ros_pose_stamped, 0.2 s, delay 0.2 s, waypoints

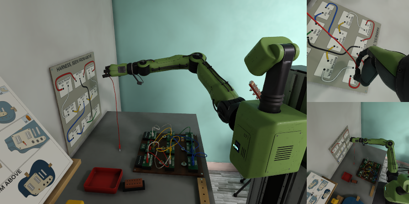R 611 -586 1144, 67 -72 -21, 75 64 18, 0, tips 17 35 106, 23 54 108, 7 45 63, -10 43 55. Base. Camera 525 521 1412, -15 -91 -38, -99 17 -2
pose: {position: {x: 0.6110, y: -0.5856, z: 1.1438}, orientation: {x: 0.374, y: 0.682, z: -0.198, w: 0.597}}
gripper: {position: 0.0000}
thumb: {thumb_x: 0.0175, thumb_y: 0.0352, thumb_z: 0.1064}
index: {index_x: 0.0233, index_y: 0.0537, index_z: 0.1084}
middle: {middle_x: 0.0067, middle_y: 0.0451, middle_z: 0.0626}
ring: {ring_x: -0.0099, ring_y: 0.0430, ring_z: 0.0552}
base: {forward: 0.0000, left: 0.0000, turn_left: 0.000}

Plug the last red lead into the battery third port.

pose: {position: {x: 0.6228, y: -0.5612, z: 1.1953}, orientation: {x: 0.395, y: 0.665, z: -0.195, w: 0.603}}
gripper: {position: 0.0012}
thumb: {thumb_x: 0.0194, thumb_y: 0.0454, thumb_z: 0.1013}
index: {index_x: 0.0206, index_y: 0.0445, index_z: 0.1022}
ring: {ring_x: -0.0099, ring_y: 0.0431, ring_z: 0.0552}
base: {forward: 0.0000, left: 0.0000, turn_left: 0.001}
